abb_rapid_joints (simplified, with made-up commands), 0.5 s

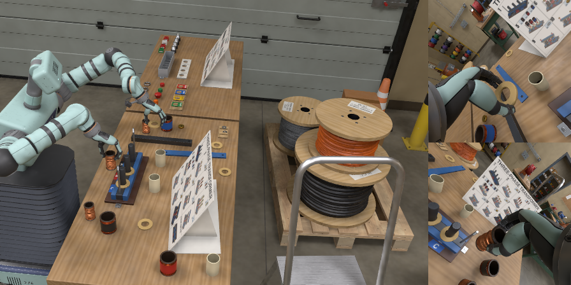R joints 141 95 -92 119 -115 93 -153, 505 -259 1066, 0 0 -100, 100 0 0, 33, tips 12 15 104, 18 60 105, 3 60 105. L joints 128 60 -89 101 106 -87 98, 603 97 996, 1 0 -100, -100 0 -1, 52, tips 13 -7 105, 18 -72 106, 3 -72 105. Torso joints 122. Base. Camera 928 -1559 2085, -3 82 -58, 100 7 6
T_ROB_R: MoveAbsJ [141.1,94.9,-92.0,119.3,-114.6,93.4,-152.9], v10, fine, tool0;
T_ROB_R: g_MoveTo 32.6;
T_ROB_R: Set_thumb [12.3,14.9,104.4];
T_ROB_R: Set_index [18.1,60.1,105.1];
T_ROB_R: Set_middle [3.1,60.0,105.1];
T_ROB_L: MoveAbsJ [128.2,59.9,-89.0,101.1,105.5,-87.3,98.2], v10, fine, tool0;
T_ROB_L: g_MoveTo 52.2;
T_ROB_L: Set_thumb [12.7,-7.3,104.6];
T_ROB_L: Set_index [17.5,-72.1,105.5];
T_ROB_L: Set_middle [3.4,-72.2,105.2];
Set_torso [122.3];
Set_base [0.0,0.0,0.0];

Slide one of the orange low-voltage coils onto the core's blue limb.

T_ROB_R: MoveAbsJ [141.2,94.9,-92.0,119.3,-114.6,93.9,-153.3], v10, fine, tool0;
T_ROB_R: g_MoveTo 18.1;
T_ROB_R: Set_thumb [13.1,27.7,102.3];
T_ROB_R: Set_index [17.3,51.9,103.3];
T_ROB_R: Set_middle [3.3,56.4,104.2];
T_ROB_L: MoveAbsJ [138.0,48.9,-89.9,103.7,113.9,-93.7,114.1], v300, fine, tool0;
T_ROB_L: g_MoveTo 37.4;
T_ROB_L: Set_thumb [12.9,-14.3,104.6];
T_ROB_L: Set_index [17.9,-67.9,105.6];
T_ROB_L: Set_middle [3.5,-70.6,105.0];
Set_base [0.0,0.1,0.0];
